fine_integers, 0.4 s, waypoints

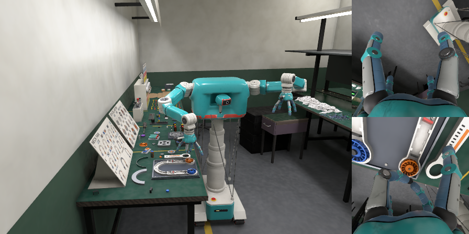R 564 -290 876, -2 1 -100, -91 42 2, 8, tips 0 -12 110, 80 0 120, 0 10 111, -80 0 120. L 395 360 1071, 0 0 -100, 0 -100 0, 126, tips 0 73 123, 73 0 123, 0 -73 123, -73 0 123. Base. Camera 1888 -414 1516, -95 3 -30, 4 100 -2
56420,-29009,87620,16812,-26394,-221,827,0,-1183,11031,7956,0,12009,0,984,11055,-7968,0,11998,39451,35957,107125,-31414,-17,26,12610,0,7268,12314,7276,0,12310,0,-7277,12310,-7277,0,12310,0,0,0

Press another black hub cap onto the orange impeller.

56552,-29072,84475,16823,-26450,-138,0,0,-917,10863,7922,0,12026,0,647,10746,-7932,0,12016,39421,35924,107146,-31414,-16,25,12610,0,7273,12311,7280,0,12308,0,-7278,12309,-7279,0,12308,4,0,0
